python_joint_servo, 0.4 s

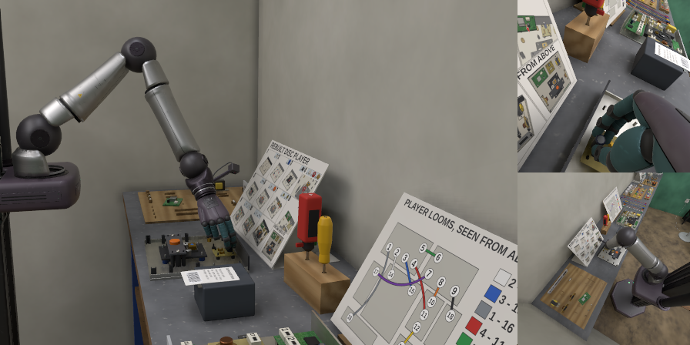R joints -8 52 -26 106 109 -17 -25, 539 -214 861, 27 -2 -96, 2 -100 3, 6, tips 14 36 124, 24 57 125, 6 57 125, -10 43 56, -22 42 51. Torso joints 719. Base. Camera 223 -1646 1368, 26 94 -21, 96 -26 1
arm.servo_j([-0.133, 0.908, -0.462, 1.842, 1.910, -0.290, -0.430])
arm.gripper.move(0.006)
arm.move_thumb(0.014, 0.036, 0.124)
arm.move_index(0.024, 0.057, 0.125)
arm.move_middle(0.006, 0.057, 0.125)
arm.move_ring(-0.010, 0.043, 0.056)
arm.move_little(-0.022, 0.042, 0.051)
torso.move(0.719)
base.move(0.000, 0.000, 0.000)

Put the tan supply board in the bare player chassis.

arm.servo_j([-0.134, 0.908, -0.462, 1.842, 1.910, -0.289, -0.429])
arm.gripper.move(0.011)
arm.move_thumb(0.014, 0.033, 0.125)
arm.move_index(0.024, 0.061, 0.125)
arm.move_middle(0.006, 0.060, 0.125)
arm.move_ring(-0.010, 0.044, 0.055)
